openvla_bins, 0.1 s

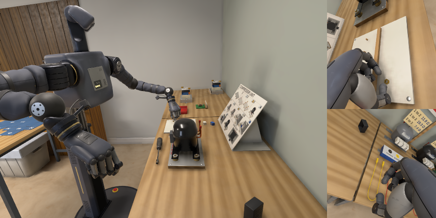R -157 177 472, 8 94 32, 96 2 -28, 10, tips 17 29 106, 17 65 108, 6 43 75, -10 40 66, -22 39 60. L 77 81 1345, 8 94 32, -32 -28 90, 10, tips 17 -29 107, 18 -65 108, 7 -44 74, -10 -40 66, -21 -39 60. Base. Camera 538, -8 -94 -32

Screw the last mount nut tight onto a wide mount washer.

128 128 128 128 128 128 27 128 128 128 128 128 128 128 128 128 128 128 128 128 128 128 128 132 129 128 128 128 27 128 128 128 128 128 128 128 128 128 128 128 128 128 128 128 128 128 128
